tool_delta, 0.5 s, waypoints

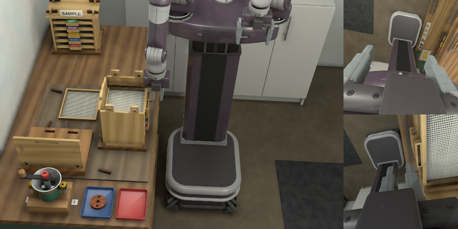R -11 1258 1296, 3 99 10, -100 3 4, 20. L 327 1044 1374, 0 100 0, -100 0 3, 94. Base. Camera 1457, 3 72 69, 100 -3 0

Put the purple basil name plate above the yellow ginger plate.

R446474576500498500501 L501499500500500500500 B500501500
